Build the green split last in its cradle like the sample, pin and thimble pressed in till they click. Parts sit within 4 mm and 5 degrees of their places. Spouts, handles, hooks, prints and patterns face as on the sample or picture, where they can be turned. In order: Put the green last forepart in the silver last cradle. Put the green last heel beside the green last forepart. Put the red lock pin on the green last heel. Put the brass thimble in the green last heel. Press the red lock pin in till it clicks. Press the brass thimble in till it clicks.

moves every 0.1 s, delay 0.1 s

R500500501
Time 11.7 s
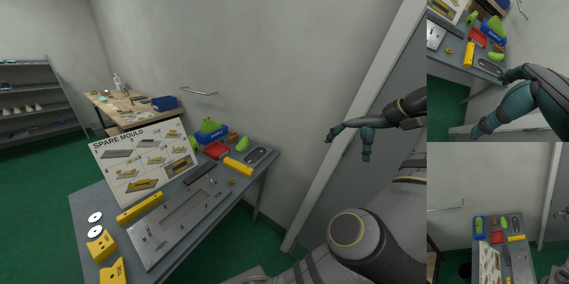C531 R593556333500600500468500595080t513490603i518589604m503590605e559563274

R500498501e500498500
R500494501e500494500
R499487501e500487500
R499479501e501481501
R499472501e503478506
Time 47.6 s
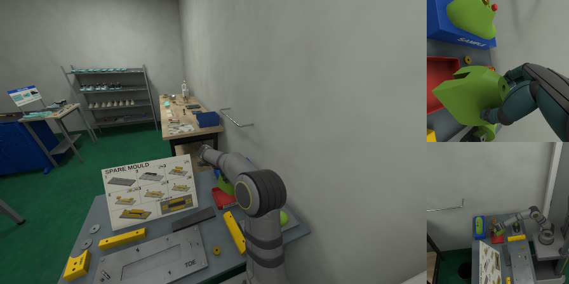C531 R520631378527593475568500573037t513513604i517564605m503563605e524564302

R515499487500524500500
R515499487500524500500
R515499487499524500500
R515499487500523499500
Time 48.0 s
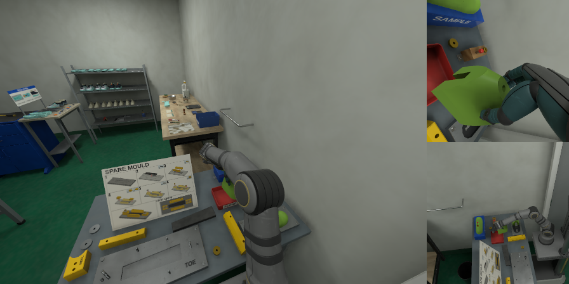C531 R525631373518593468586500550037t513513604i517564605m503563605e524565304

R515499487500523500500
R515499487500523500500
R515499487500524500500
R515499487499524500500
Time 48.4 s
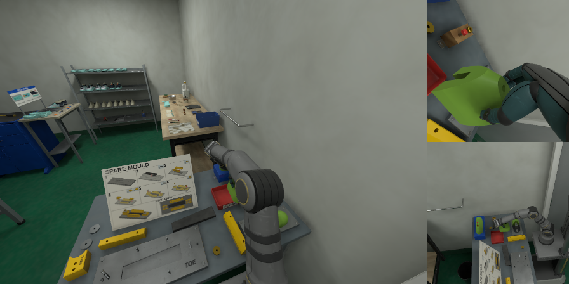C531 R529631368509593464597500524037t513513604i517564605m503563605e525566305

R515499487500524500500
R515499486499523500500e510502503
R515499486500523500500
R515500486500523500500
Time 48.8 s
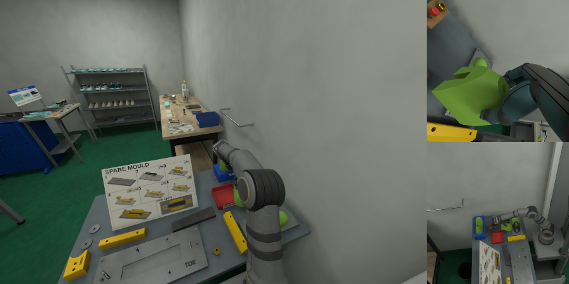C531 R534631364498593463600500494037t513513604i517564605m503563605e527567306

R515500486500524500500
R515501486499524500500
R514501486499524500500
R514502486500523500500
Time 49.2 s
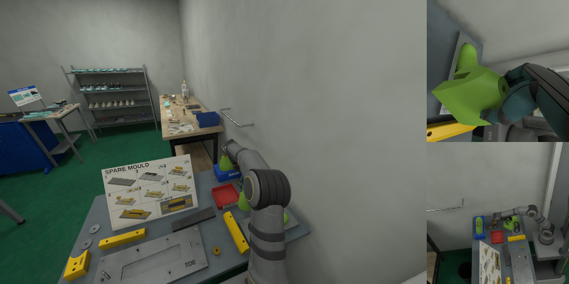C531 R539632359487593465594500466037t513513604i517564605m503563605e530567307

R514502486500523500500
R515502486500523500500
R515503486500524500500
R514505486500524500500
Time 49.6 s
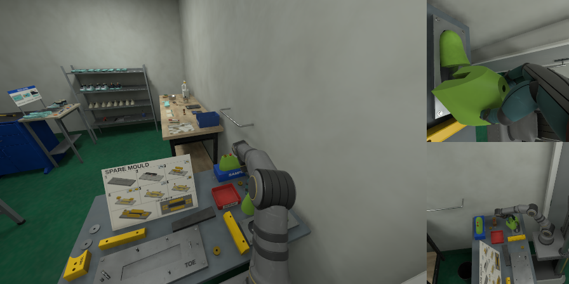C531 R544633354477593470580500441037t513513604i517564605m503563605e533567306

R513506486500524500500
R513507486500523500500
R513509486500523500500
R514512486500523500500
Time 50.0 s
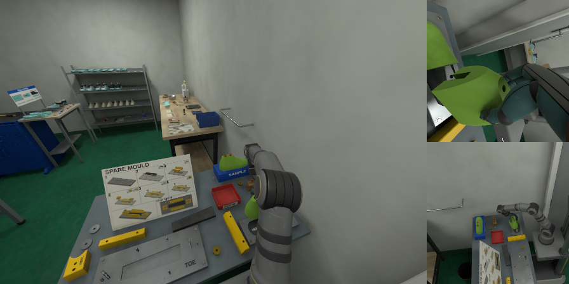C531 R548635349470593478560501420037t513513604i517564605m503563605e536567305

R513519487499520500500
R512525488499517500500
R508525492500510500500
R504521496500505500500e508504503
